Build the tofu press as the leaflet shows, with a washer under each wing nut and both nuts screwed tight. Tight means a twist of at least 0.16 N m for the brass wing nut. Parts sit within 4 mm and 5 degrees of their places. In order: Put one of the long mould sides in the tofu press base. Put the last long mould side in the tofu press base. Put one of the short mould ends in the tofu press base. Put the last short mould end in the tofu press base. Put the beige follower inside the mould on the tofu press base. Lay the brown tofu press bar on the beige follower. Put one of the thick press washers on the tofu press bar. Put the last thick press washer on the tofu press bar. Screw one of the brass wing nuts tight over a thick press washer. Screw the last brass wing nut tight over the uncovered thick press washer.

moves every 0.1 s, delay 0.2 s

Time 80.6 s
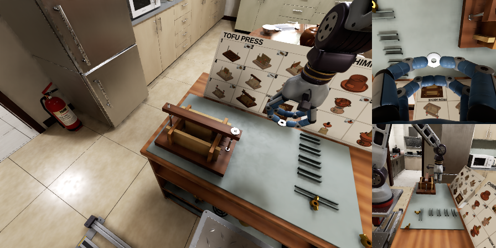C551 R574591330500600501412499547017t519483631i518517632m482505630r482494630e560473256

R447498491
R450500492
R462500494
R475501497
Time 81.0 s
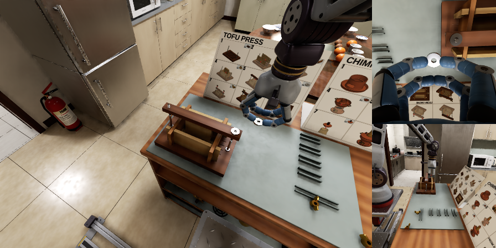C551 R553588326500600500412500547017t519483631i518517632m482505630r482494630e554471249

R488500498i500489494r500509495
hold
R500500500
hold
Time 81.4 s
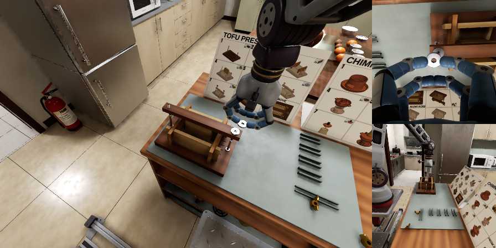C551 R544588324500600500412500547017t519483631i518517632m482505630r482494630e552471247

hold
hold
B500502500
B500511500
B500525500
